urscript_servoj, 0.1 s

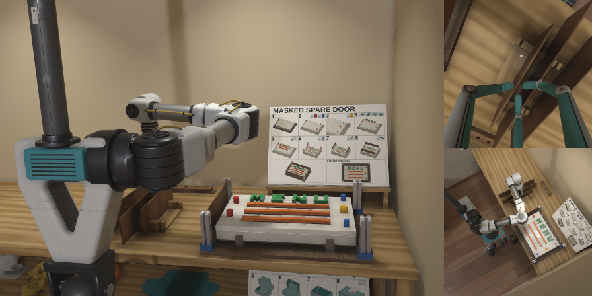R joints 94 22 -85 105 92 -95 -6, 546 26 119, 0 0 -100, 0 100 0, 22, tips 0 -17 199, 15 9 199, -15 9 199. Torso joints 321. Base. Camera -775 -545 609, 94 23 -25, 22 -97 -6
servoj([1.6453, 0.3766, -1.4789, 1.8412, 1.6074, -1.6607, -0.1076])
rq_move(224)
set_thumb([0.000, -0.017, 0.199])
set_index([0.015, 0.009, 0.199])
set_middle([-0.015, 0.009, 0.199])
set_torso([0.321])
set_base([0.000, 0.000, 0.0000])

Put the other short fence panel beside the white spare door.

servoj([1.6124, 0.3810, -1.5010, 1.8495, 1.5699, -1.6363, -0.1065])
set_middle([-0.014, 0.008, 0.199])
set_base([0.000, 0.000, 0.0001])
